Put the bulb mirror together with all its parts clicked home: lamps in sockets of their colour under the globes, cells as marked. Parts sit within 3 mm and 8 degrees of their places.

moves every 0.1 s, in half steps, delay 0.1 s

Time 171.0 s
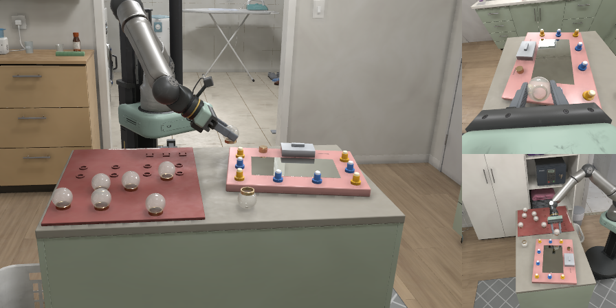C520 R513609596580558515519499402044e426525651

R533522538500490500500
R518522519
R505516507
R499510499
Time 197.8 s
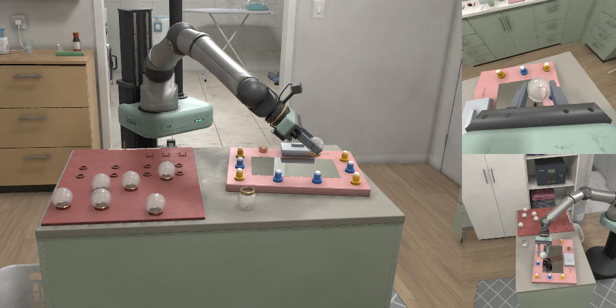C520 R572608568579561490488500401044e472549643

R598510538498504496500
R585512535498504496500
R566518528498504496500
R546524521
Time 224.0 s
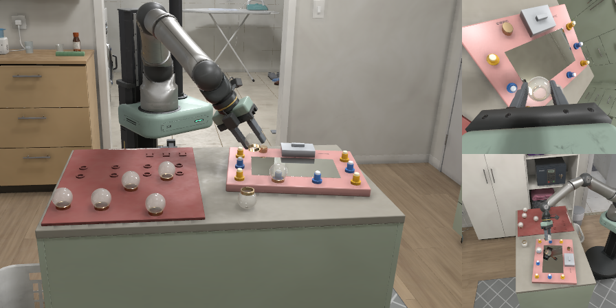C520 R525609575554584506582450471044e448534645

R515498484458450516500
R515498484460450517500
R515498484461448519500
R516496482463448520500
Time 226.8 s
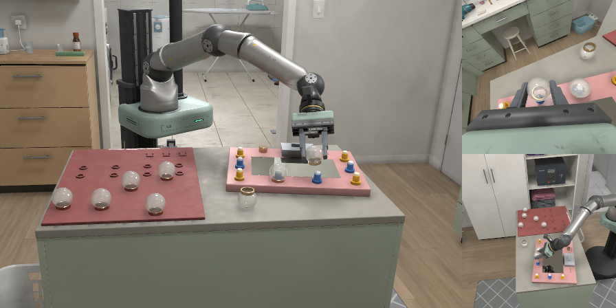C520 R563611555497561421401508509044e497553656

R511518500493490513500
R503516500
R500510500
R500504500
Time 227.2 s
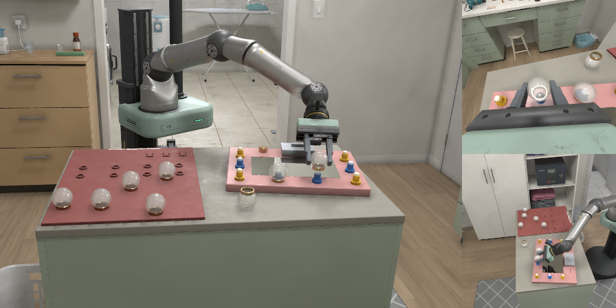C520 R565614555497557418400500503044e499555657

hold
hold
hold
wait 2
R500512500
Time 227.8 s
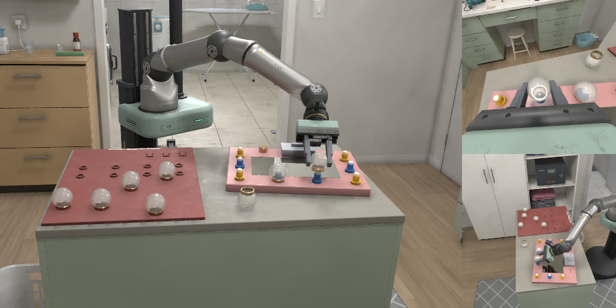C520 R565615555497558418400500503044e499555657

R500524500
R501530499
R501528499
R500524500
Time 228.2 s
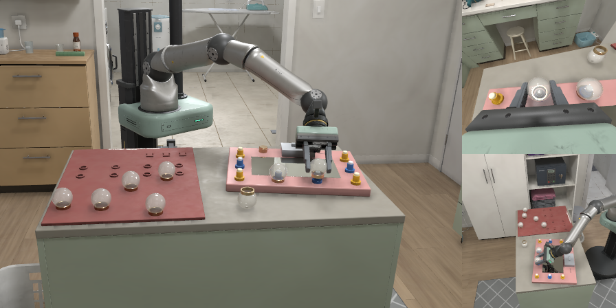C520 R565620554497558418400500503044e500558656

R499518501
R500508500
hold
hold
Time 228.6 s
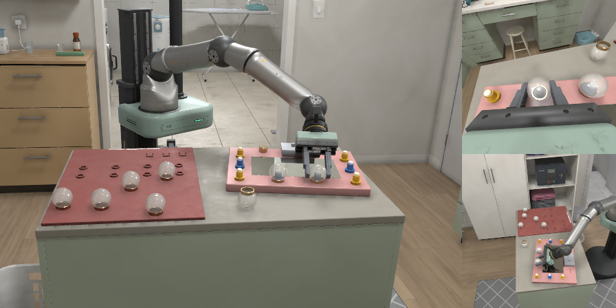C520 R565623554497558418400500503044e500559656

hold
R500508500
R500518500
R500524500
R500532500
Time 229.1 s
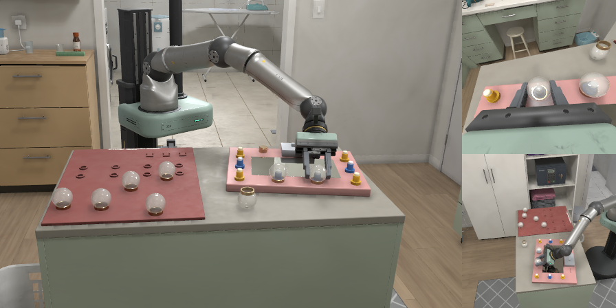C520 R565623555497556417400500503044e501560657

R500534500
R500532500
R500518500
R500504500
R500500500
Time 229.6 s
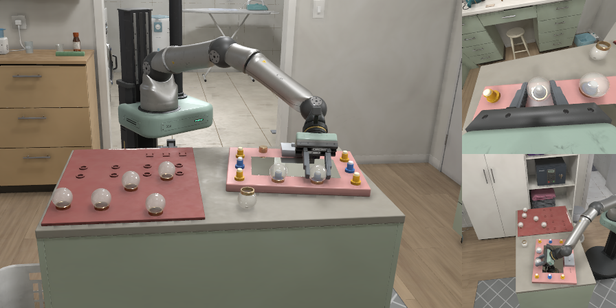C520 R565623555497557418400500503044e501560657

hold
hold
R500484500
R503466500
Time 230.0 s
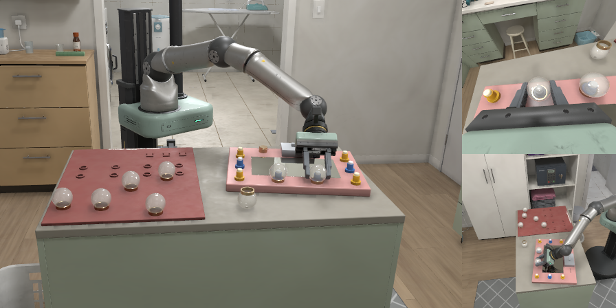C520 R565622555497558418400500503044e500559657

R508446500500496500500
R521442498503488500500
R555450496506468500500
R586468498506452500500
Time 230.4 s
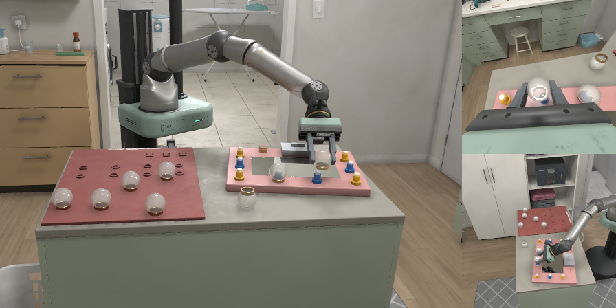C520 R571610554507559420400500491044e498556656

R595488497500448500500
R588502499497452497500
R565518500496462496500
R543526501494474497500
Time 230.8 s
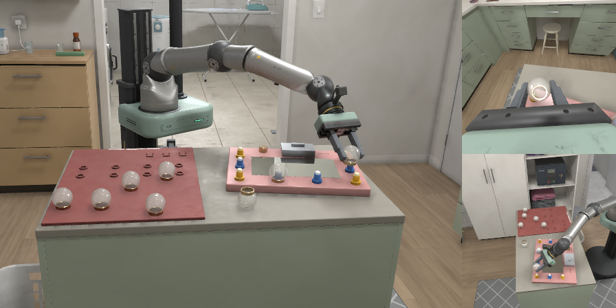C520 R589610554534559427409500458044e499565654

R521524501
R510520501
R503512500
hold
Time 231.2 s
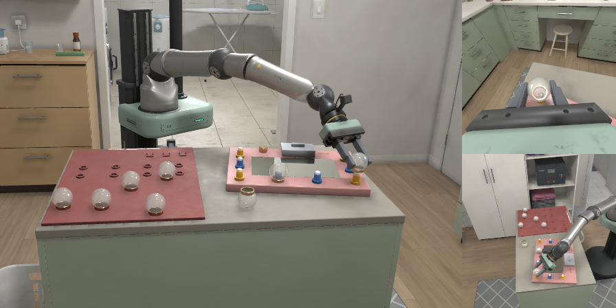C520 R592614554538557428412500453044e500569654

hold
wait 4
R499512501
R499524501
R499530499
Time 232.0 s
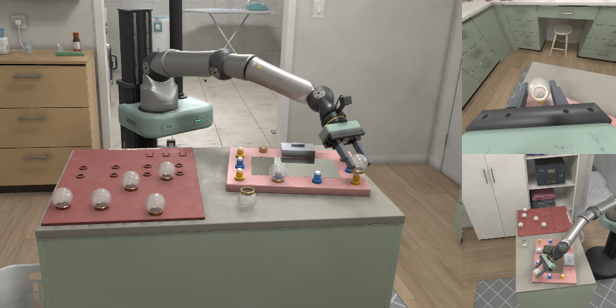C520 R592616554538557428412500453044e500570653

R500530500
R500524500
R500516500
R500508500
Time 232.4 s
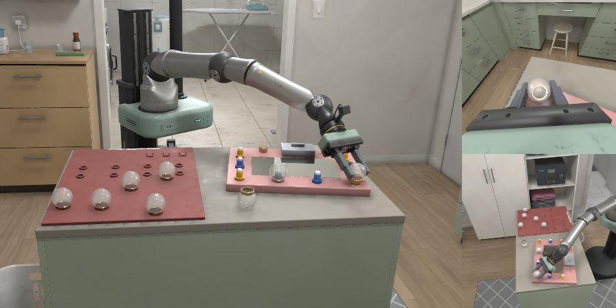C520 R592622554538557428412500453044e501572653

hold
hold
R500510500
R500520500
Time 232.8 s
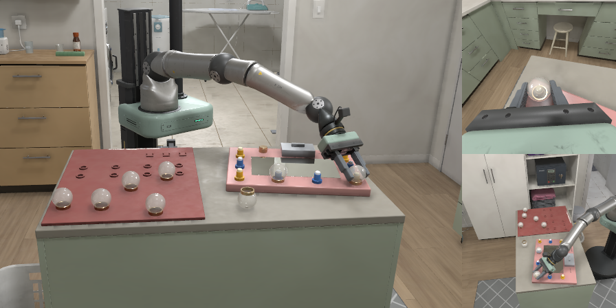C520 R592623554538557428412500453044e501573653

R500528500
R500536500
R500538500
R500534500
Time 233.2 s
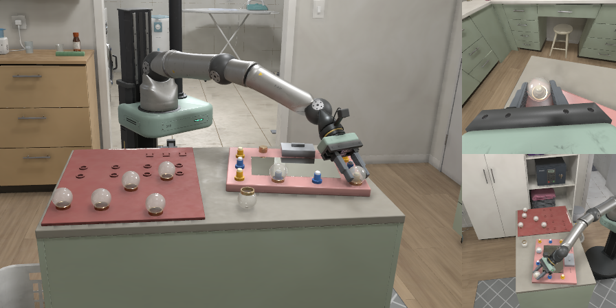C520 R592623554539556427412500453044e501573654

R500518500
R500504500
R500500500
hold
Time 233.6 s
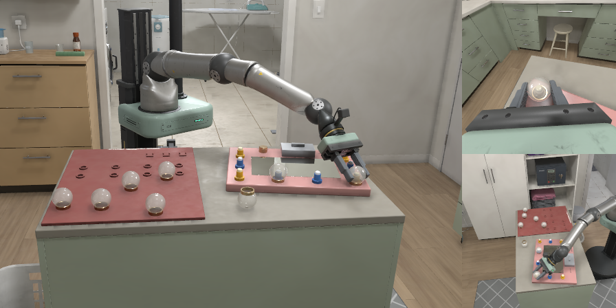C520 R592623554539557427412500453044e501572653

hold
R500500500501500501511
R500502500
R500502500
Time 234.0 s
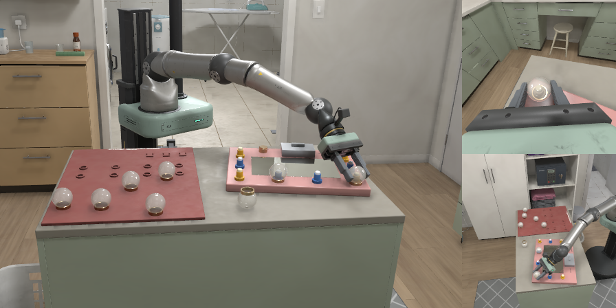C520 R592623554538557428412500453055e501573653

R500496500
R500484500
R497470500
R493456496
